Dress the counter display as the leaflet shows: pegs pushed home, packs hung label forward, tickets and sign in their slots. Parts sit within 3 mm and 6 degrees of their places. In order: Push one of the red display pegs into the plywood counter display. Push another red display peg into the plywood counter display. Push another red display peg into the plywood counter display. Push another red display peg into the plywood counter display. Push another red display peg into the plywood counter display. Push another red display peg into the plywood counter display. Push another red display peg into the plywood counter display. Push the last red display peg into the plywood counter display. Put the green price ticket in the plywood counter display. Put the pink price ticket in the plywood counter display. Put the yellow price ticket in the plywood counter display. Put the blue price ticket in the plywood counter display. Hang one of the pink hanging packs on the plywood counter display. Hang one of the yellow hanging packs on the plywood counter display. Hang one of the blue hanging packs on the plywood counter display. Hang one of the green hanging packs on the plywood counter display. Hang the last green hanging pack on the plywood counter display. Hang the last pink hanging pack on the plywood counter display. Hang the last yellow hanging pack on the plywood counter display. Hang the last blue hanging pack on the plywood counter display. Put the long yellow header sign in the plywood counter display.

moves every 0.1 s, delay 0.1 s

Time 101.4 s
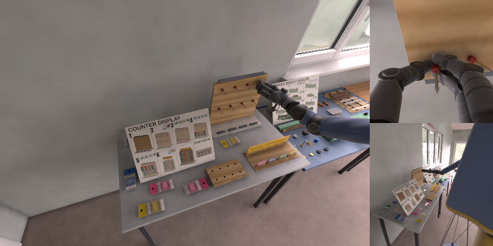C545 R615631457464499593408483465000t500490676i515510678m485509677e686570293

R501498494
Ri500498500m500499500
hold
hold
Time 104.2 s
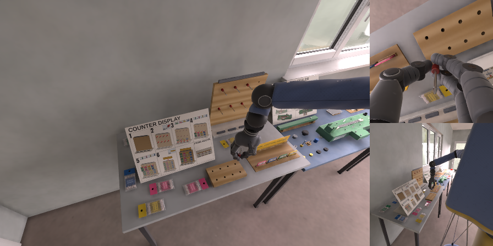C545 R572679371500600500402500518000t500491676i515508677m485507678e664555330

hold
R498500500
R498500501
hold
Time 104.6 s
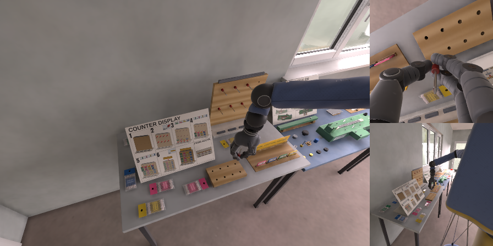C545 R572680371500600500402500518000t500491676i515508677m485507678e663555331

R499499499
hold
R499499499
R499500499
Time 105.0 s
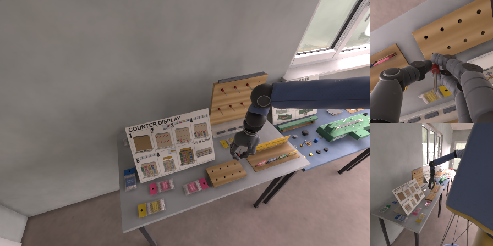C545 R572680371500600500402500518000t500491676i515508677m485507678e663555331

R499508499
R499518499
R499524499
R499524499
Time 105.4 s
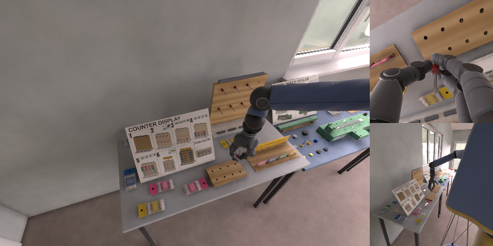C545 R572686372500600500402500518000t500491676i515508677m485507678e662559332

R499519499
R499513499e499505501
R499508498
R499504498
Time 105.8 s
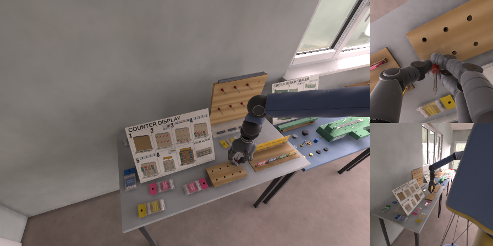C545 R572694372500600500402500518000t500491676i515508677m485507678e661562333

R499502499
hold
hold
R500499500
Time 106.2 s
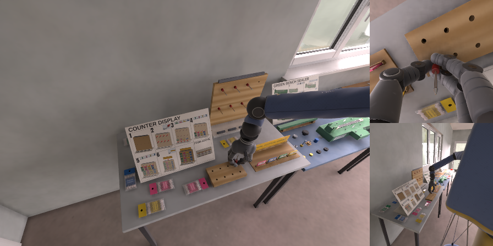C545 R572695371500600500402500518000t500491676i515508677m485507678e661562333

R500499501
hold
R499499500
hold
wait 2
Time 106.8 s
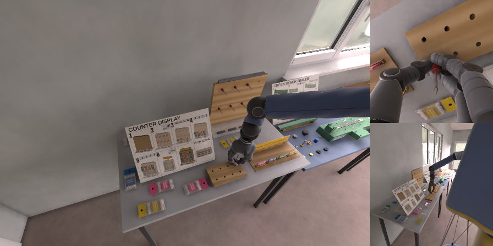C545 R572695372500600500402500518000t500492676i515508677m485507678e661562333

Rt500499500i500501500m500502500
Rt500494501i500505501m500506501
Rt500491501i500508501m500509501
Rt500490501i500508501m500509501
Rt500491501i500507500m500508500
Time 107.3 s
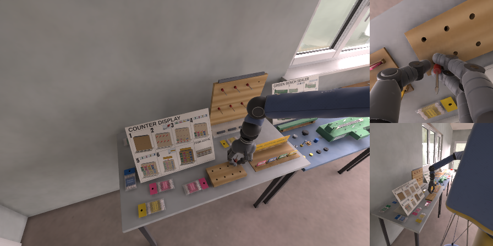C545 R572695372500600500402500518006t500485676i515514678m485514678e661562333

Rt500493501i500505500m500506500
Ri500504500
hold
Rt500501500i500499500m500499500
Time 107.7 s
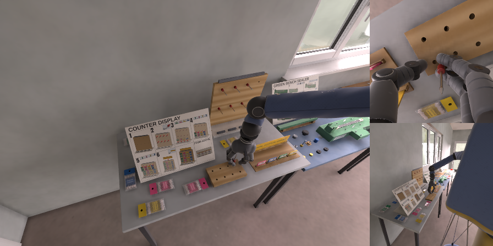C545 R572695372500600500402500518016t500481676i515519678m485519678e661562333

Rt500503499i500497499m500497499
hold
hold
Rt500501500
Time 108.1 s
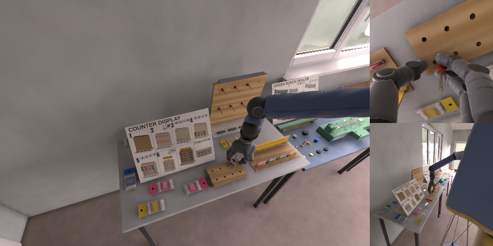C545 R572695372500600500402500518011t500483675i515517677m485517677e661562333

Ri500499500
hold
R499498498
hold
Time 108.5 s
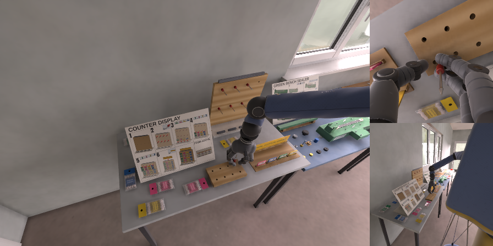C545 R572695372500600500402500518010t500483676i515516677m485517677e661562333

Rm500499500
hold
hold
Rt500498501i500501501m500501501
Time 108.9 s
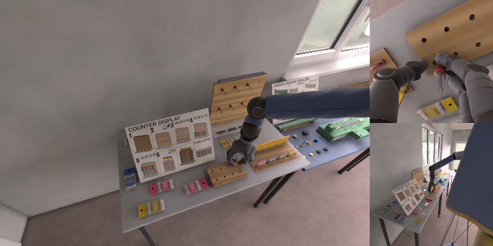C545 R572695372500600500402500518010t500484676i515516677m485516677e661562333

R500499499
R501498499i500501501
R502498499m500501501
R504498498
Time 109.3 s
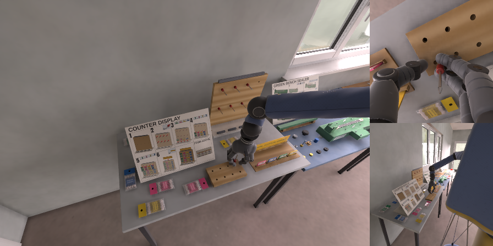C545 R573695372500600500402500518013t500482676i515517678m485517678e662562332

R505499498
R503499499
Ri500499500m500499500
hold
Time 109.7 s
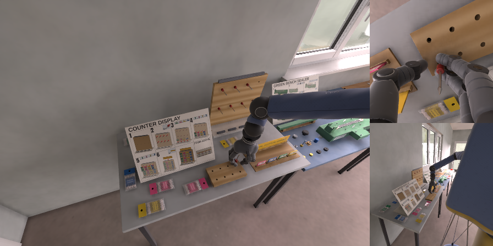C545 R574695372500600500402499518013t500482677i515517678m485518679e663562331

hold
Rt500503499
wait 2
Rt500503500
hold
Rt500503500
Rt500503499
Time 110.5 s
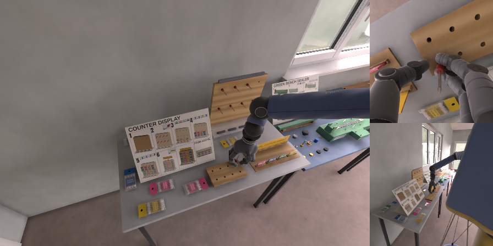C545 R574695372500600500402500518007t500487676i515517678m485517679e663562331

Rt500503499
Rt500503499
Rt500503499
Rt500503499
Rt500503499
Ri500501500
Rt500503500
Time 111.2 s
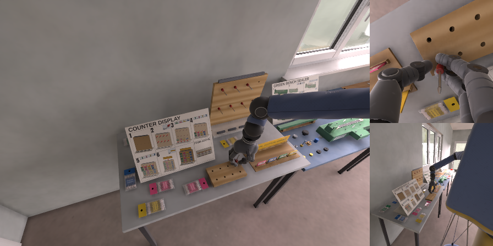C545 R574695372500600500402500518002t500492674i515517678m485517679e663562331

Rt500502500
Ri500501500
Ri500501500
hold
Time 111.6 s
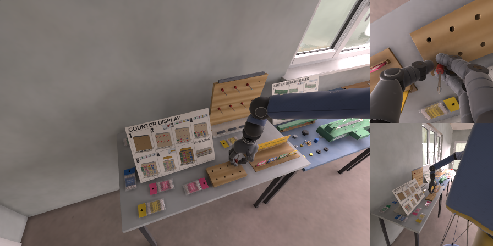C545 R574695372500600500402500518001t500494674i515518678m485517679e663562331

Ri500501500
Ri500501500
hold
Ri500501500
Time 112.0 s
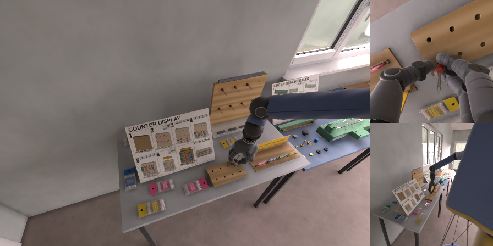C545 R574695372500600500402500518001t500494674i515519678m485517679e663562331

Ri500501500
hold
Ri500501500
Rt500502499i500501500
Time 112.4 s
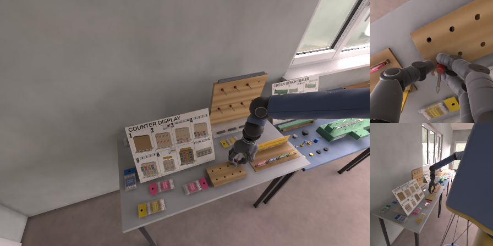C545 R574695372500600500402500518002t500494674i515519678m485517679e663562331

hold
Ri500501500
Ri500501500
hold
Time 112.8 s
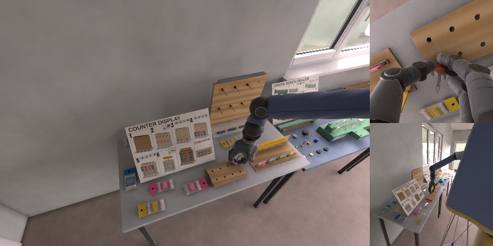C545 R574695372500600500402500518000t500496673i515520678m485517679e663562331

Ri500501500
Ri500501500
hold
hold
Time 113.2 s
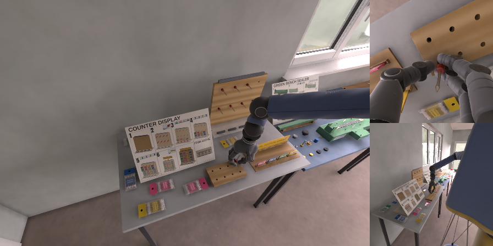C545 R574695372500600500402500518001t500496673i515521678m485517679e663562331

hold
Rt500502499
hold
hold
Rt500501499
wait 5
R499498499499500497500
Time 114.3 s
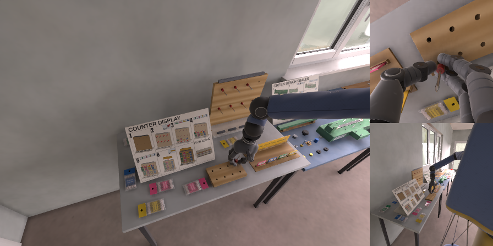C545 R574695372500600500402500518000t500498672i515521678m485517679e663562331

R499497499499500494500
R499496499499500492500
R499496499499500492500
R498497499498500492500e479493521
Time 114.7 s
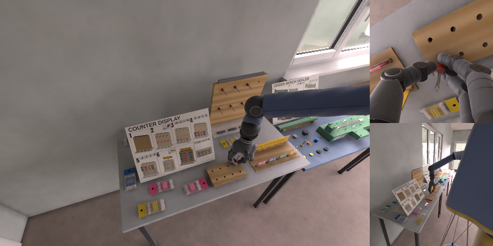C545 R575694371508600499402508518000t500498672i515521678m485517679e656561338

R499497499498500492500e477489522
R499497500499500492500e477489521
R499498499499500493500e479491518
hold
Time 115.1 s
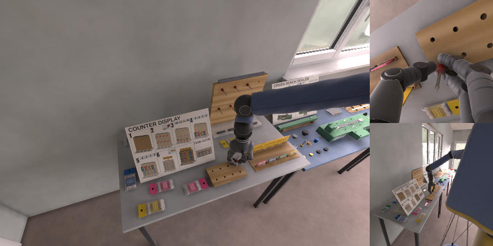C545 R575693371519598497403519518000t500498672i515521678m485517679e647556347

R499498499500500498500
hold
hold
hold
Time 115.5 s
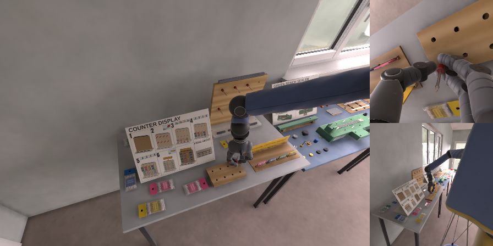C545 R575694371521598496404522518000t500498672i515521678m485517679e645557348

R498499500
hold
hold
hold
R500498499i500501500
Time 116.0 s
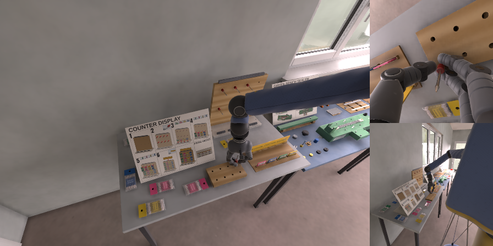C545 R575694372521598496404522518000t500498672i515521678m485517679e645557348

hold
hold
Ri500501500
Ri500501500
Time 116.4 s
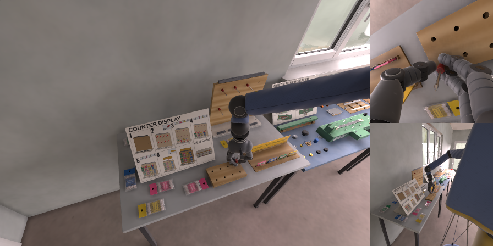C545 R575694372521598496404522518000t500498672i515522678m485517679e645557348

hold
hold
hold
hold
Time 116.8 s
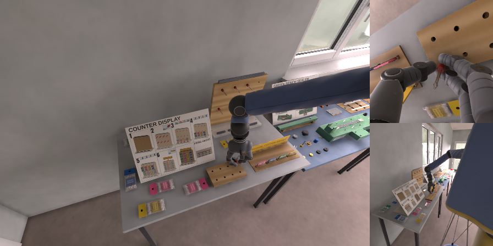C545 R575694372521598496404522518000t500498672i515523679m485517679e645557348

R499498498
R499498497
hold
hold
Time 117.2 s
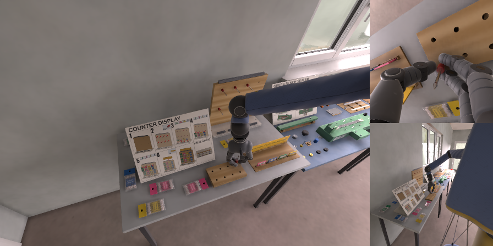C545 R575694371521598496404522518000t500498672i515523679m485517679e645557348

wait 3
Ri500503499
hold
hold
Ri500504500
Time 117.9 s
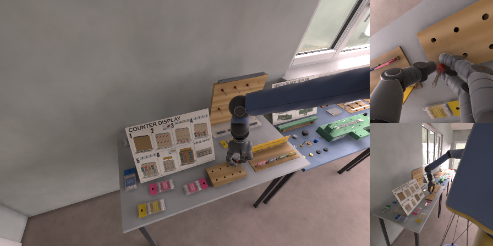C545 R575694371521598496404522518000t500498672i515525678m485517679e645557348

Ri500502501
hold
hold
Ri500501500
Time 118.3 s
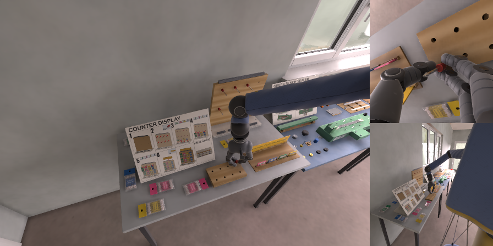C545 R575694371521598496404522518002t500498672i515527679m485517679e645557348

hold
hold
hold
hold
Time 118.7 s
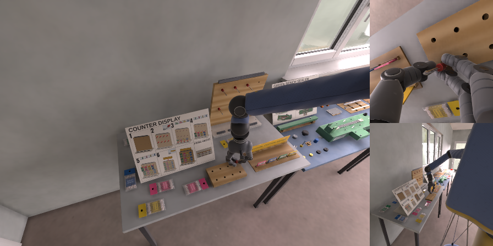C545 R575694371521598496404522518002t500498672i515528678m485517679e645557348

hold
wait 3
Rm500496500
hold
hold
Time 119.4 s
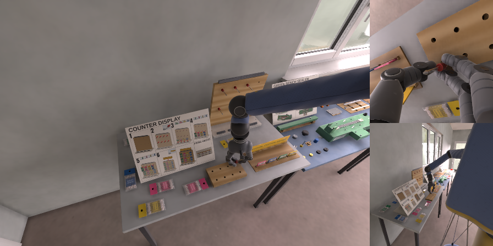C545 R575694371521598496404522518001t500498672i515528678m485515679e645557348

hold
hold
hold
hold
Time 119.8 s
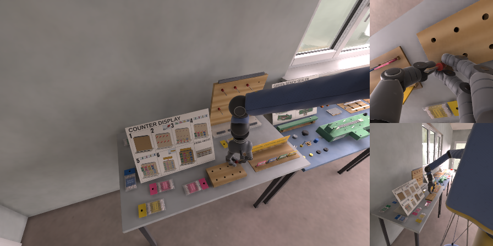C545 R575694371521598496404522518000t500498672i515528678m485513679e645557348

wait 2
R498497499499500500500
R497495498498500499500
R494495497497500498500e489495509
R491497497495500498500
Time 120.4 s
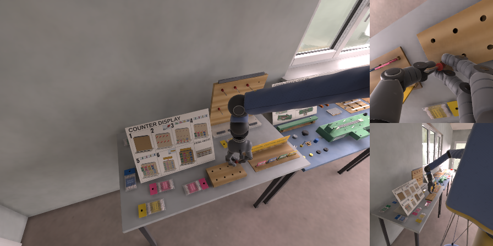C545 R574693371522597494404523517000t500498672i515528678m485513679e643556350

R489498497494500498500
R489499496494501497500e476488517
R489499496495501497500e473483518
R489497497495501497500e476488515
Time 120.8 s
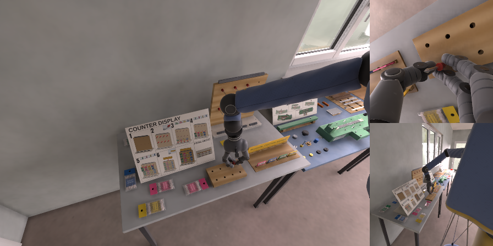C545 R569692369526596485405528516000t500498672i515528678m485513679e633551357

R490498496494500498500e479495512
R491499497494500498500e478495512
R492500497495501498500
R493500498496501498500
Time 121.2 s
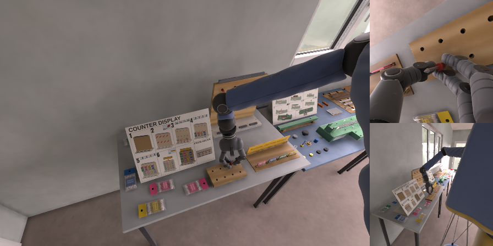C545 R566692368529593477406532514000t500498672i515528678m485513679e624548362

R496500498
R498499498
hold
hold
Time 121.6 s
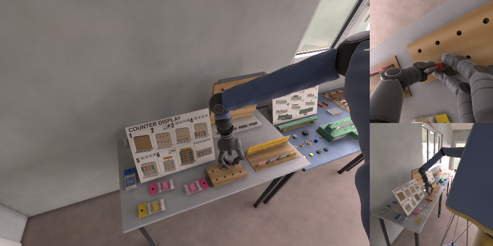C545 R565692367529592475407533514000t500498672i515528678m485513679e622549363

hold
Ri500504500
hold
hold
hold
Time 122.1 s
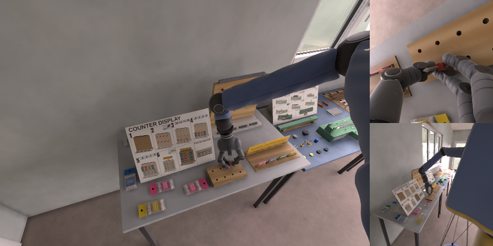C545 R565692368529592475407533514002t500498672i515532679m485513679e622549363

hold
hold
hold
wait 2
R499499497503500503500
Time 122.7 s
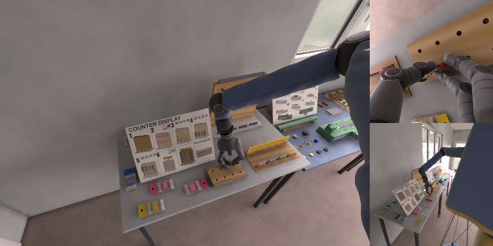C545 R565692368529592475407533514002t500498672i515532679m485513679e622549363

R498499495505500505500
R499499494506500506500
R498499494507499506500
R498499494507500506500
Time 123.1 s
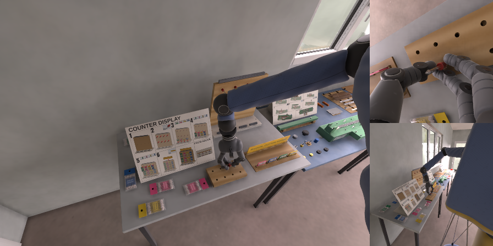C545 R565693366523596482405526515002t500498672i515532679m485513679e631549358

R498498495506500506500
R498499495506500506500
R498499494506500506500
R498500493507500506500
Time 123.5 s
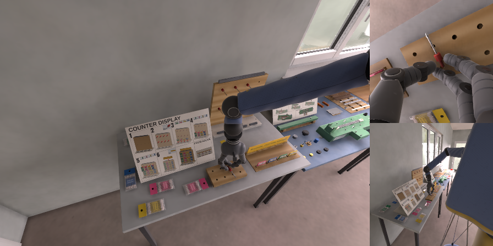C545 R564693365515599492403516517002t500498672i515532679m485513679e640550352

R498500494507500506500
R498501494506500506500
R498501494505500506500e525512480
R499501496504499504500
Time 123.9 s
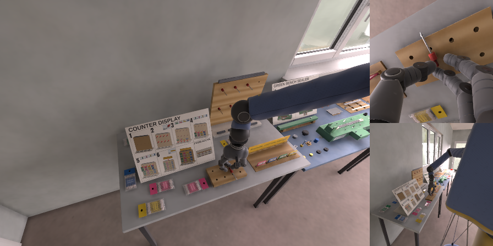C545 R563694363506600501402506518002t500498672i515532679m485513679e649553345

hold
hold
hold
Ri500504500
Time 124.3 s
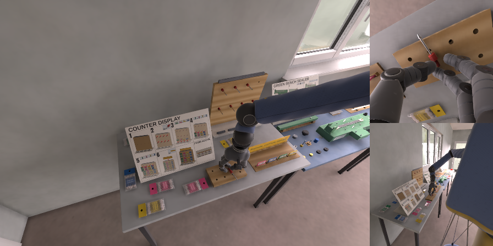C545 R563694362504600504402503517002t500498672i515532679m485513679e651554344

hold
Ri500504500
R499498499i500504500
Ri500504500
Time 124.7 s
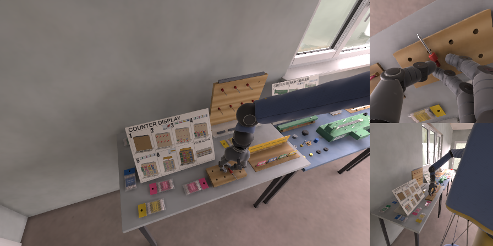C545 R563694362504600503402503517004t500498672i515537679m485513679e651554343

Ri500504500
Ri500504500
Ri500504500
hold
hold
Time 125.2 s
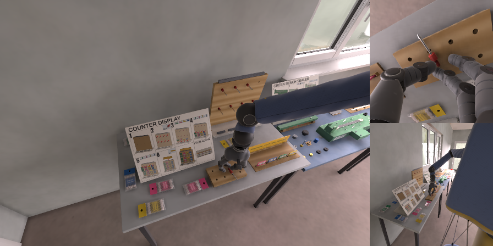C545 R563694362504600503402503517007t500498672i515542679m485513679e651554343

R499490499
R499481498
R500478496500497500500
R500480494499493500500
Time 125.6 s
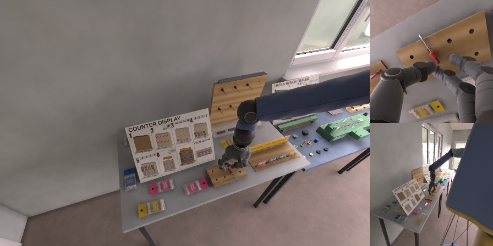C545 R563688362503600504401503516007t500498672i515543679m485513679e653550342

R501487492499488500500
R501493490499484500500e506495494
R502497488498482501500e508497492
R502497488498482501500
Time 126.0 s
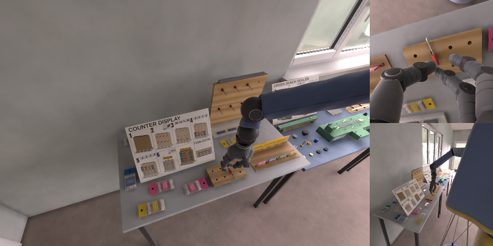C545 R564685358502600502400502493007t500498672i515543679m485513679e655548340

R502498488499482501500
R501498488499482500500
R501498488499482500500
R501497489499484501500
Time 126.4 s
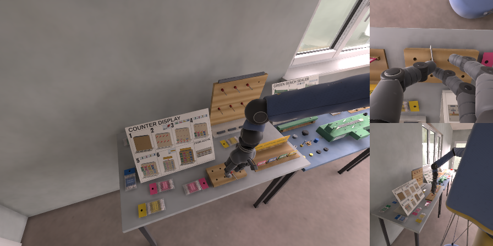C545 R565684353501600501406501466007t500498672i515543679m485513679e657548337

R501498493499490501500e505499494
R500498497
hold
hold
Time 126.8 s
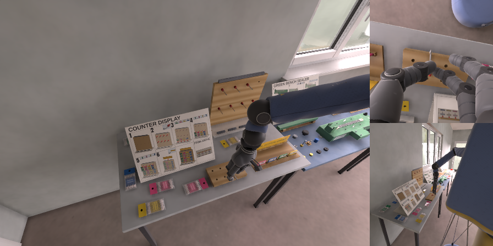C545 R565684352499600500409500458007t500498672i515543679m485513679e659547336

hold
Rt500489505i500507501m500511503
Rt500463513i500519503m500533507
R499499499t500437512i500538502m500549506
Rt500429503i500539499m500555500
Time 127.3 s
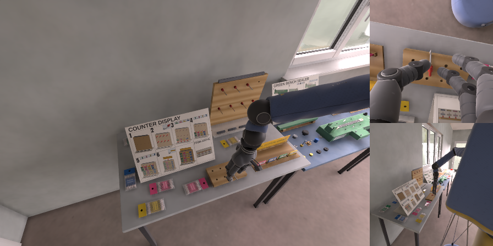C545 R565684352500600500409500458062t500466684i515561682m485540685e658547336

Rt500446494i500526497m500548493
Rt500473494i500512497m500531493
Rt500485495i500507498m500518495
hold
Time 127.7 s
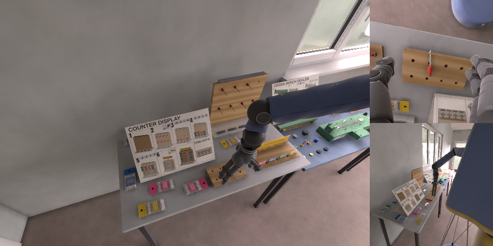C545 R565684352500600500409500458151t500414679i515588679m485587679e658547336

Rt500498497i500497499m500498498
Rt500509498i500488499m500489499
Rt500510499i500489500
Rt500511499i500489499m500489499
